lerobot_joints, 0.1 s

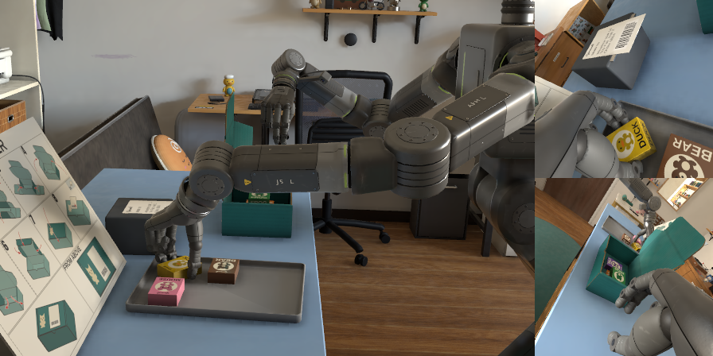R joints 39 38 -12 93 90 -95 -53, 463 -254 987, 4 24 -97, 16 96 25, 32, tips 15 24 124, 23 70 125, 6 70 125, -10 40 66, -21 39 59. L joints 65 39 -61 49 94 -56 -44, 630 295 880, 0 0 -100, -75 66 0, 44, tips 15 -16 125, 24 -74 125, 6 -75 126, -10 -40 66, -21 -39 59. Torso joints 325. Base. Camera 456 1342 1341, 2 -96 -27, -100 -3 3
{"right_j1.pos": 38.6, "right_j2.pos": 38.1, "right_j3.pos": -11.9, "right_j4.pos": 92.6, "right_j5.pos": 90.4, "right_j6.pos": -95.0, "right_j7.pos": -52.8, "right_grip.pos": 33, "right_thumb_x.pos": 15.0, "right_thumb_y.pos": 23.6, "right_thumb_z.pos": 124.1, "right_index_x.pos": 23.4, "right_index_y.pos": 70.2, "right_index_z.pos": 125.0, "right_middle_x.pos": 6.1, "right_middle_y.pos": 70.3, "right_middle_z.pos": 125.5, "right_ring_x.pos": -9.9, "right_ring_y.pos": 40.1, "right_ring_z.pos": 66.2, "right_little_x.pos": -21.3, "right_little_y.pos": 38.6, "right_little_z.pos": 59.4, "left_j1.pos": 65.0, "left_j2.pos": 38.8, "left_j3.pos": -61.4, "left_j4.pos": 49.1, "left_j5.pos": 93.8, "left_j6.pos": -56.2, "left_j7.pos": -44.3, "left_grip.pos": 45, "left_thumb_x.pos": 15.0, "left_thumb_y.pos": -15.9, "left_thumb_z.pos": 124.8, "left_index_x.pos": 24.2, "left_index_y.pos": -74.2, "left_index_z.pos": 125.5, "left_middle_x.pos": 6.4, "left_middle_y.pos": -74.7, "left_middle_z.pos": 125.7, "left_ring_x.pos": -9.8, "left_ring_y.pos": -40.3, "left_ring_z.pos": 65.9, "left_little_x.pos": -21.4, "left_little_y.pos": -38.8, "left_little_z.pos": 59.4, "t1.pos": 325.5, "forward.pos": 0.0, "left.pos": 0.0, "turn_left.pos": 0.0}

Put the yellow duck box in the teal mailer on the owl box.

{"right_j1.pos": 38.7, "right_j2.pos": 38.1, "right_j3.pos": -11.9, "right_j4.pos": 92.5, "right_j5.pos": 90.4, "right_j6.pos": -95.0, "right_j7.pos": -52.7, "right_grip.pos": 33, "right_thumb_x.pos": 14.5, "right_thumb_y.pos": 23.9, "right_thumb_z.pos": 124.6, "right_index_x.pos": 23.4, "right_index_y.pos": 70.2, "right_index_z.pos": 125.0, "right_middle_x.pos": 6.2, "right_middle_y.pos": 70.4, "right_middle_z.pos": 125.4, "right_ring_x.pos": -10.0, "right_ring_y.pos": 40.0, "right_ring_z.pos": 66.8, "right_little_x.pos": -21.1, "right_little_y.pos": 38.6, "right_little_z.pos": 59.3, "left_j1.pos": 65.0, "left_j2.pos": 38.8, "left_j3.pos": -61.4, "left_j4.pos": 49.1, "left_j5.pos": 93.8, "left_j6.pos": -56.2, "left_j7.pos": -44.3, "left_grip.pos": 29, "left_thumb_x.pos": 14.9, "left_thumb_y.pos": -22.8, "left_thumb_z.pos": 123.8, "left_index_x.pos": 23.2, "left_index_y.pos": -71.8, "left_index_z.pos": 125.5, "left_middle_x.pos": 6.4, "left_middle_y.pos": -72.3, "left_middle_z.pos": 124.7, "left_ring_x.pos": -9.9, "left_ring_y.pos": -40.5, "left_ring_z.pos": 65.4, "left_little_x.pos": -20.8, "left_little_y.pos": -38.9, "left_little_z.pos": 58.9, "t1.pos": 325.5, "forward.pos": 0.0, "left.pos": 0.0, "turn_left.pos": 0.0}
